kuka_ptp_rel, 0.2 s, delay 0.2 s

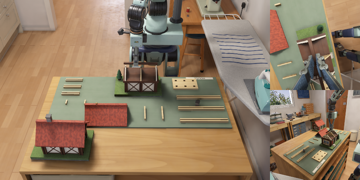R joints -5 13 -25 119 6 50 67, 406 -119 193, -1 -2 -100, -100 -1 1, 9. Torso joints 435. Base. Camera 1638 -92 1069, -75 -2 -66, -2 100 0

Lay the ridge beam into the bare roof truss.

PTP_REL {A1 0.04, A2 0.09, A3 0.01, A4 -0.09, A5 0.05, A6 0.03, A7 -0.05}
GRIP(0.0)
